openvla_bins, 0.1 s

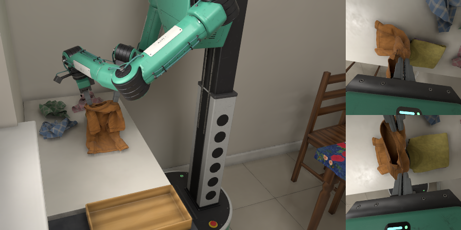R -252 -71 1459, -26 88 41, -38 -48 79, 2. L -359 -57 1424, 14 83 54, -38 -46 80, 3. Base. Camera 1633, 7 -87 -49

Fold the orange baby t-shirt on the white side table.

128 127 129 128 128 128 4 128 127 129 128 128 128 5 128 128 128
